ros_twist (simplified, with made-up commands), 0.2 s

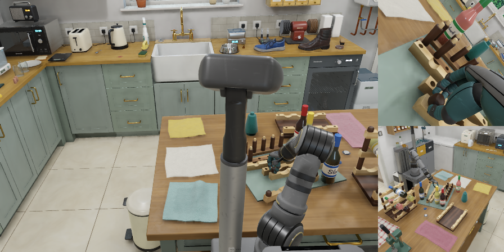R 505 -103 59, 1 0 -100, 96 27 1, 16, tips 13 26 104, 20 54 105, 5 55 104. Base. Camera -539 232 908, 86 2 -51, 0 -100 -4

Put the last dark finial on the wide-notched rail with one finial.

twist: {linear: {x: 0.000, y: 0.000, z: 0.000}, angular: {x: 0.00, y: 0.00, z: 0.00}}
gripper: {position: 0.001}
thumb: {thumb_x: 0.000, thumb_y: 0.000, thumb_z: 0.000}
index: {index_x: 0.000, index_y: 0.000, index_z: 0.000}
middle: {middle_x: 0.000, middle_y: 0.000, middle_z: 0.000}
cmd_vel: {linear: {x: 0.000, y: 0.000}, angular: {z: 0.00}}
